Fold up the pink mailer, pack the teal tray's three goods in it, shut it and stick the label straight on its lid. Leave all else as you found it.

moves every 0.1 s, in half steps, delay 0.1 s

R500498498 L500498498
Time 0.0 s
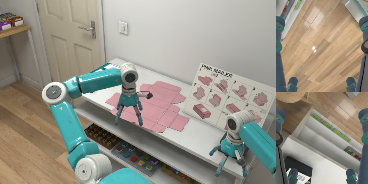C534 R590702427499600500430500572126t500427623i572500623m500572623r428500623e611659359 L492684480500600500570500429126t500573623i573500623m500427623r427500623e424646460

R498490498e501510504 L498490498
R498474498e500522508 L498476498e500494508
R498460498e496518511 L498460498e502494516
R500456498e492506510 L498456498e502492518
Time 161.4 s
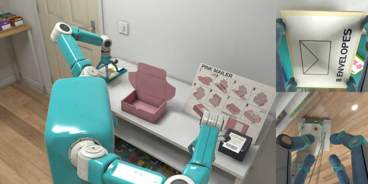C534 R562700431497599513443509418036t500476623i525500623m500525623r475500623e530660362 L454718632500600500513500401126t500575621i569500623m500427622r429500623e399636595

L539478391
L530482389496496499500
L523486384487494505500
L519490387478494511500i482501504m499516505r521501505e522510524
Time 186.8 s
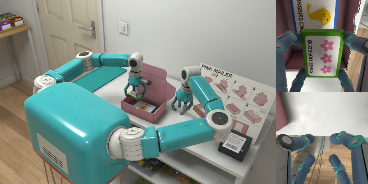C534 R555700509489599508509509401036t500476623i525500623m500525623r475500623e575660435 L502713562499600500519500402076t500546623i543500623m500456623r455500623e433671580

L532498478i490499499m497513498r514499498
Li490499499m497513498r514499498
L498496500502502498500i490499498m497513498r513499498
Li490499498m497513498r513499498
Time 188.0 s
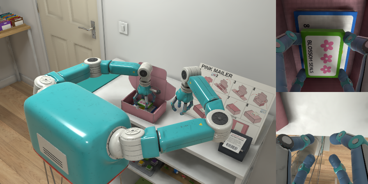C534 R555700509489599508509509401036t500476623i525500623m500525623r475500623e575660435 L513727560500600500519500402076t500546623i543500623m500456623r456500623e441677574

L498506498t500501500i501500500m500499500r499500500
Lt500502500i502500500m500498500r498500500
Lt500503500i503500500m500497500r497500500
Lt500504500i504500500m500496501r496500501
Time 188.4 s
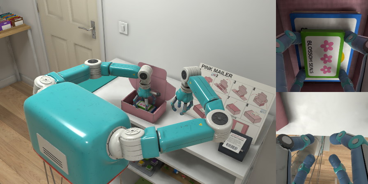C534 R555700509489599508509510401036t500476623i525500623m500525623r475500623e575660435 L513729560500600501519501402080t500548623i545500623m500455623r454500623e442679574

Lt500509500i512500500m500489501r490500501
Li513500500m500487500r489500500
Lt500503500i507500500m500487500r489500500
Li501500500m500490499r490500499
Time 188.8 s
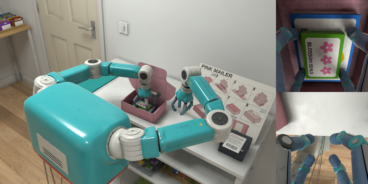C534 R555700509489599508509510401036t500476623i525500623m500525623r475500623e575660435 L513729559500600501519501402094t500556623i554500623m500448623r449500623e442679573

L498498500
L498476500t500499500
L495446497m500502500r499500500
L485418481m500505501r504500501
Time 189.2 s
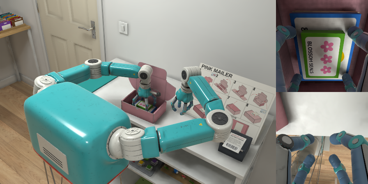C534 R555700509489599508509509401036t500476623i525500623m500525623r475500623e575660435 L513728560500600500519500402103t500556623i556500623m500439623r440500623e442678574

L473408471500496500500t500496500i496500500r506500501
L457432489498476500500t500497500m500506500r506500500
L444466515496456499500i495500500m500509500r508500500
L437480529494448499500t500499500i495500500m500504500r505500500
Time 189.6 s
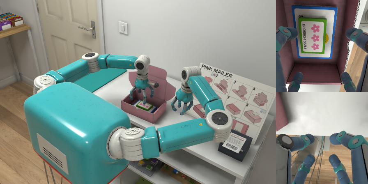C534 R555700509489599509509510401036t500476623i525500623m500525623r475500623e575660435 L508712556500600500526500403095t500553623i553500623m500444623r445500623e438670577

L437482529494446499500t500495500i495500500m500505500r505500500
L438480524494446501500t500492500i495500500m500505500r505500500
L436480527494446501500t500491500i495500500m500509500r509500500
L436482527494448499500t500492500i495500500m500505500r505500500
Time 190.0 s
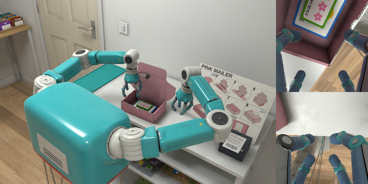C534 R555700509489599508509510401036t500476623i525500623m500525623r475500623e575660435 L494708562502600496563496422084t500548623i548500623m500451623r451500623e424670585

L436482527494446499500t500496500i495500500m500508500r508500500
L436480527494446501500t500496500i495500500m500505500r505500500
L436480527494446501500t500495500i491500500m500508500r508500500
L436482527496446499500t500495500i495500500m500505500r505500500
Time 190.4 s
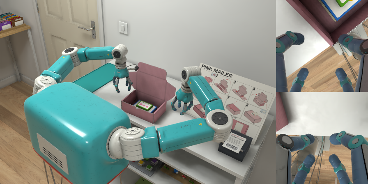C534 R555700509489599508509509401036t500476623i525500623m500525623r475500623e575660435 L480704569505600493588492454068t500540623i542500623m500459623r459500623e409669589

L438482526496446499500t500495500i492500500m500508500r508500500
L438480526494448501500t500495500m500505500r505500500
L440480524494448501500t500495500i495500500m500505500r505500500
L448484522496456499500t500495500i495500500m500505500r505500500
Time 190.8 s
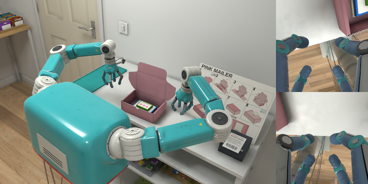C534 R555700509489599508509509401036t500476623i525500623m500525623r475500623e575660435 L466700575509599492599491494054t500534623i534500623m500467623r467500623e392666591

L459488518498466498500t500495500i495500500m500505500r505500500
L477492507498482500500t500498499i497500499m500503499r502500499
Lt500494499i492500498m500508498r508500498
Lt500498499i497500499m500503499r503500499
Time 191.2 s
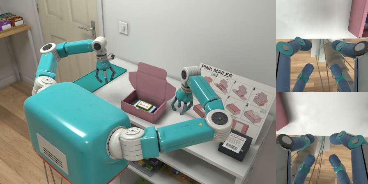C534 R555700509489599508509509401036t500476623i525500623m500525623r475500623e575660435 L458698579512599492598490520043t500528623i529500623m500472623r471500623e382664590

Lt500494499i492500498m500508498r508500498
R498494502503500503500 L502494502t500501501i501500501m500499501r498500501
R500474529512498518500 L521486512m500497501
R501454559524496533500 L543476525498500500500t500501501i502500501m500498501r498500501
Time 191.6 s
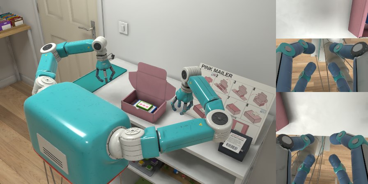C534 R555700510488599509509510401036t500476623i525500623m500525623r475500623e575660435 L458698579511599492598490519033t500524622i523500622m500478622r477500622e382664590

R502442580531496546500 L559470536498500498500t500501500i501500501m500498501r499500501
R501436586536496551500 L566468538498500498500t500499500m500500501
R496440591539496553500 L568468538
R488450593537496553500 L570472535500500498500r501500500
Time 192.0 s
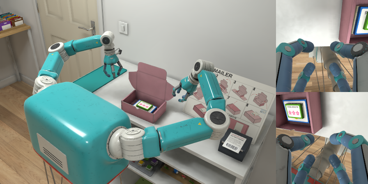C534 R555688526457585529505534406036t500476623i525500623m500525623r475500623e574664442 L470692586512599490598491520038t500526623i525500623m500474623r474500623e395663591

R481462595536496551500 L571480533498500498500
R476474592535498547500 L568486530i499500500
R473482580532498542500 L559490524500500498500r501500500
R478486565526498531500 L545494516
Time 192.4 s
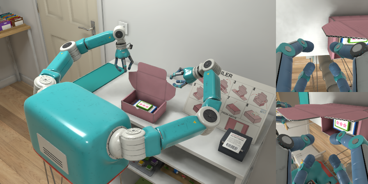C534 R550679548428552547489557419036t500476623i525500623m500525623r475500623e569673457 L486688594512599488598491520037t500525623i525500623m500475624r475500623e412660588

R486492536514500517500 L523496509
R494496510 L506498501
hold
hold
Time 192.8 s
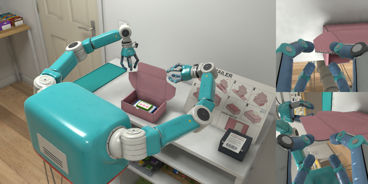C534 R547677557421534551480564426036t500476623i525500623m500525623r475500623e564677465 L492688596512598488598490520037t500525623i525500623m500475624r475500623e419659586

hold
hold
R497496497 L498496498
hold
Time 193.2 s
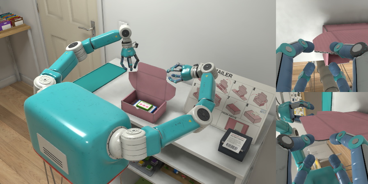C534 R547677557421535551480564426036t500476623i525500623m500525623r475500623e564677465 L492688596513598488598490520037t500525623i525500623m500475624r475500623e419659586

hold
L498498498
hold
R498496498
R492498502t500502500i496500499m500497499r503500499 L499504496t500497500i496500499m500505499r504500499
R480504511t500506498i490500497m500491497r509500497 L501518494t500494498i491500497m500510497r509500497
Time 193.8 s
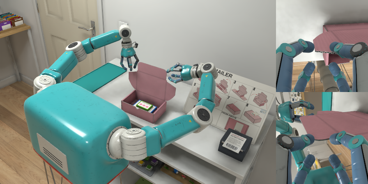C534 R547677557421535551480564426036t500476623i525500623m500525623r475500623e564677464 L492688596513598488598490520037t500525623i525500623m500475624r475500623e418659586

R473510518t500501499i497500499m500498499r502500499 L501528494t500498499i496500499m500504499r504500499
R470510519t500506498i491500497m500491497r509500497 L501530494t500493497i489500496m500511496r510500496
R471508519t500501502i501500502m500500502r500500502 L501528494t500500501i500500501m500501500r499500500
R473508516t500503499i495500498m500496499r504500499 L500526492t500495498i492500497m500508497r507500497
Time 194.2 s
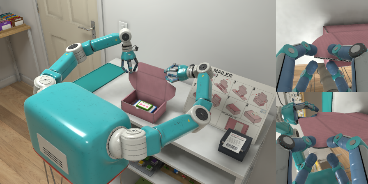C534 R542679561421535551480564426026t500479622i518500621m500519621r481500621e563678466 L492694595513599488598490520024t500520622i517500621m500483621r482500621e417662587

R480504513t500510496i485500493m500486494r514500494 L499518494t500499502i500500503m500500503r499500503
R491500504t500503501i498500501m500498501r502500501 Lr499500503
Ri502500503m500501503r499500503 Lt500499502i500500502m500500502r499500503
Rt500499503i509500504m500508504r492500504 L500496498t500496501i496500501m500504501r503500501
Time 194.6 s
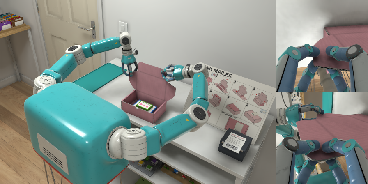C534 R538681564421535551480564426010t500487620i510500619m500511619r489500619e561679469 L492698594512599488598490520018t500517623i515500623m500485623r484500622e417665587

Rt500503501i506500502 Lt500495500i495500500m500505500r505500500
Rt500505500 Lt500494500i495500500m500505500r505500500
Rt500506500 Lt500494500i494500500m500506500r505500500
Rt500506500 Lt500495500i494500500m500501500r505500500
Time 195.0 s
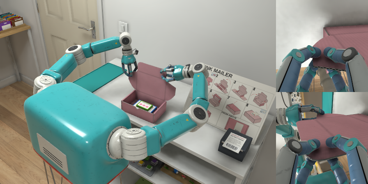C534 R538681563421535551480564426017t500488623i517500623m500518623r482500623e561679468 L493698594513599488598490520010t500512623i511500624m500489624r487500623e417665587

Rt500506500 Lt500494500i499500499r506500500
Rt500506500 Lt500493496i488500493m500514493r511500494
Rt500508494i488500494m500487494r513500494 Lt500483488i474500480m500529480r525500481
Rt500516487i474500484m500473484r527500484 Lt500475479i464500467m500538466r535500467
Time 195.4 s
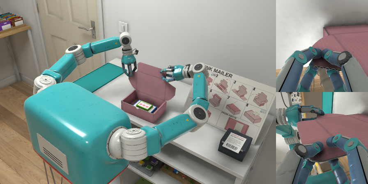C534 R538681563421535551480564426011t500494624i518500623m500519623r481500623e561679468 L493698594513599488598490520004t500508624i509500624m500490624r490500624e417665587

Rt500520482i469500477m500469477r532500477 Lt500475479i464500466m500536466r534500467
Rt500517487i480500486m500478485r522500485 Lr534500468
Rt500519485i479500484m500476483r524500483
R500496498502500500500t500521483i476500481m500474480r527499480 Li465500467
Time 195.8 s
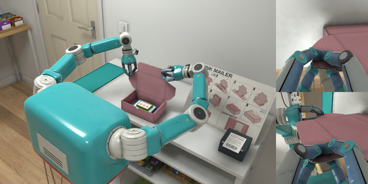C534 R538681563421535551480564426001t500496621i507500618m500511620r488500620e561679469 L493698594512599488598490520000t500506622i507500623m500493623r492500622e417665587

R497496495511500493500t500522482i475500479m500472478r528499478
R496498491529500481500m501472478r528499478
R495498487541500472500r528498478
R493500485546500469500m501472478r527498478
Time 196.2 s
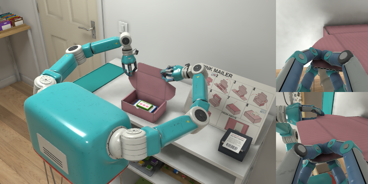C534 R537681563423534554485572433001t500496621i507500618m500511620r489500620e563681466 L493698594512599488598490520000t500506622i507500623m500493623r492500622e417665587

R493500487548500469500m501472478r527498478
R493502485548500469500t501522481m501472478r527497478
R493504485548500469500m501472478r527497479
R493506485548500469500t501523481m502472478r526497479
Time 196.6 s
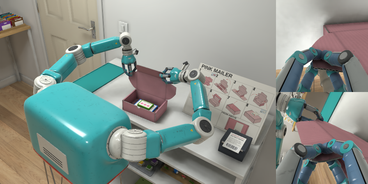C534 R536681560431530565504592462001t500496621i507500618m500511620r490500620e566688457 L493698594513599489598490520000t500506622i507500623m500493623r492500622e417665587

R493506485548502469500t501523481m502472478r526496479
R493508485548502469500t501523481m502472478r526496479 L498496498498500500500
R493510485548500469500t501523481m502472478r526496479
R493512489548500469500t501523481m502472478r526495479 L498498498
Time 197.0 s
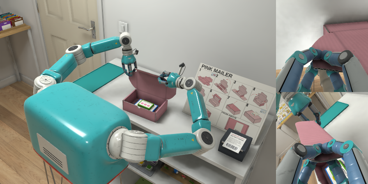C534 R534684558437521575527596496001t500496621i507500618m500511620r490500620e567698450 L493698594513599488598490520000t500506622i507500623m500493623r492500622e417665587

R494514491548500469500t501523481m503472478r526495479
R494514491548500469500t501523481m503472478r526495479
R496514493548500469500t501523481m503472478r526494479
R497514495546500469500t501523481m503472478r526494480
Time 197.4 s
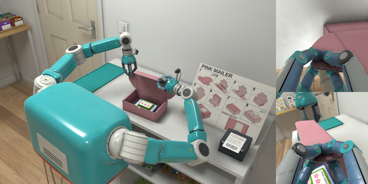C534 R533687556440507580549583529001t500496621i507500618m500511620r490500620e563710447 L493698594512599488598490520000t500506622i507500623m500493623r492500622e417665587

R497516497546500469500t501523481m503472478r526494480
R500516498547500471500t501523481m503473478r526494480
R500514498543500472500t501523481m503473479r526493480
R500512500539500475500t501523481m503473479r525493480
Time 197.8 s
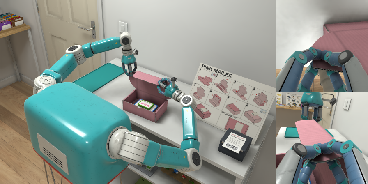C534 R533691556440493580564555553001t500496621i507500618m500511620r490500620e555721447 L493698594512599488598490520000t500506622i507500623m500493623r492500622e417665587

R500504498518500488500t501523481m503473479r525493480
R499492496482500512500t502523481m503473479r525493481
R499482496459500528500t502523481m503473479r525492481
R499478496450500534500t502523480m504474479r525492480
